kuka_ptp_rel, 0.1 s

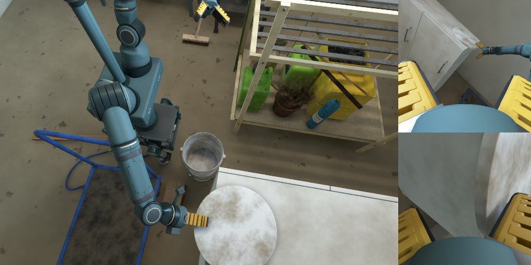R joints 9 27 -55 94 74 48 -14, 515 -599 1082, 72 0 -69, 69 0 72, 87. L joints 1 -4 0 123 76 58 88, 462 91 1307, 39 -91 -13, -81 -41 43, 87. Torso joints 117. Camera 533 -601 1922, -7 37 -93, 98 17 0

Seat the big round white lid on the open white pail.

R: PTP_REL {A1 2.69, A2 -0.52, A3 2.98, A4 1.45, A5 7.08, A6 1.65, A7 -6.63}
R: GRIP(76.0)
